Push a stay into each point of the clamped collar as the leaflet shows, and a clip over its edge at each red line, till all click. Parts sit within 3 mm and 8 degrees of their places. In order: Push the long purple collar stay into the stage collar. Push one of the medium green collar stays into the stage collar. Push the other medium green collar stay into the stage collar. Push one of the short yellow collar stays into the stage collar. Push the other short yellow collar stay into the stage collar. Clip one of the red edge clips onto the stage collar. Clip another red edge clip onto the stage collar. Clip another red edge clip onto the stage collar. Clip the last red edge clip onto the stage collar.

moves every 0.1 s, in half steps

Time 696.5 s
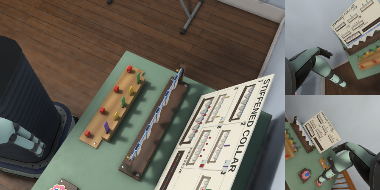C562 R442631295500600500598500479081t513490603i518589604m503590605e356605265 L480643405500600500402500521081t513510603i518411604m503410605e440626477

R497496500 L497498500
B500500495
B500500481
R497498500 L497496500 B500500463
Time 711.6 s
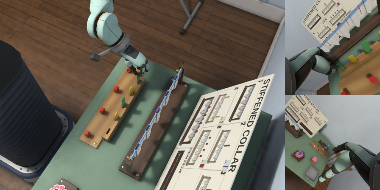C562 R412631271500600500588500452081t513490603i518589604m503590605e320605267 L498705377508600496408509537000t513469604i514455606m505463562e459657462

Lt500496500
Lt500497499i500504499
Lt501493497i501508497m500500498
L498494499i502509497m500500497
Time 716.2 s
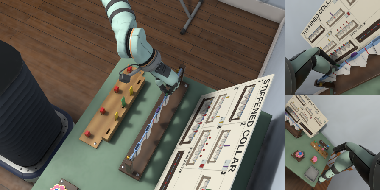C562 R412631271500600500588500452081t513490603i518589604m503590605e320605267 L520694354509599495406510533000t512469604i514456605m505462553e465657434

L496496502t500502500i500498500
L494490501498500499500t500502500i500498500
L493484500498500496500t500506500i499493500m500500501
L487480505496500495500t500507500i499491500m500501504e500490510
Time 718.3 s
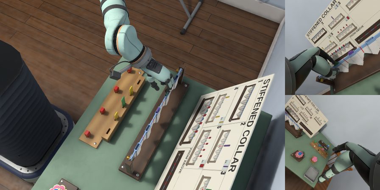C562 R413631271499600500588501452081t513490603i518589604m503590605e320605267 L514691356514599492407516533008t512475604i513447605m505463562e465656439

L427490503504504505500i500499500
L403508498503504507500
L399522495504504508500e500500503
L407532496506504509500
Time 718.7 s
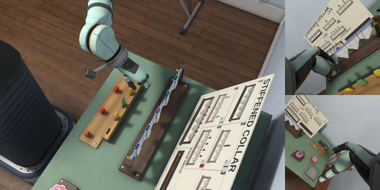C562 R411630271500600500588500452081t513490603i518589604m503590605e320605267 L496693356510599494407512536008t512475604i513447605m505463563e464655442

L435542496504504508500
L461548497
L482542502
L493530503
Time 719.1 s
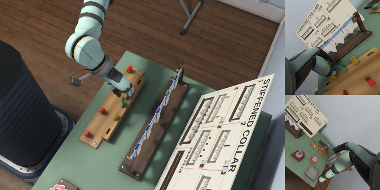C562 R412631271500600500588500452081t513490603i518589604m503590605e320605267 L486703355507600496408508537008t512475604i513446605m505463563e464659441

L496514502
L497502500
hold
L499498502
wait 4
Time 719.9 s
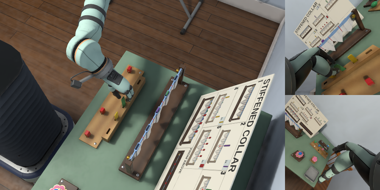C562 R412631271500600500588500452081t513490603i518589604m503590605e320605267 L486705355507600496408508538008t512475604i513446605m505463563e464661441

hold
L498496503t500496500i500505500
hold
Lt500496500i500505500
Lt501496500i501506500
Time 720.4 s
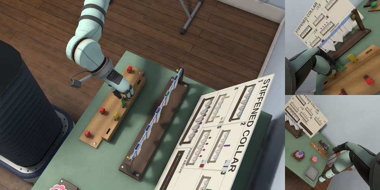C562 R412631271500600500588500452081t513490603i518589604m503590605e320605267 L486705355507600496408508538002t512472604i513451606m505463563e464661441

Lt500496500
Lt500496500i501506499
Lt500496500
Lt500496500
Lt500497499i500503499m500500499
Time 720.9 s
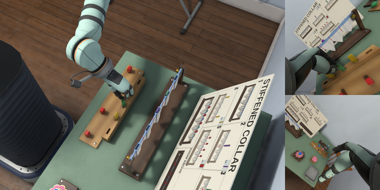C562 R412631271500600500588500452081t513490603i518589604m503590605e320605267 L486705355507600496408508538000t513468605i514456605m505463563e464661441

Lt501494497i501507497m500500497
L499486502t501493497i501508497
L499468502i502508497m500500497
L499454502i501507498m500500497
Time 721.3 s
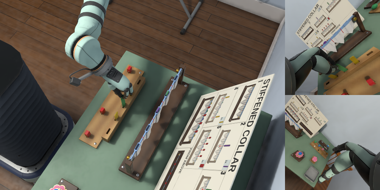C562 R412631271500600500588500452081t513490603i518589604m503590605e320605267 L486702355507600496408508538000t513467604i514457605m505463560e464659441

L499450502
L499460502t501493498m500500497
L499480502
hold
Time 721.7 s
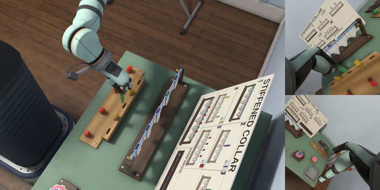C562 R412631271500600500588500452081t513490603i518589604m503590605e320605267 L486694355507600496408508538000t513467604i514457605m505463556e465655441

Lm500500498
hold
L503490495
L510478482m500499498
L521462466
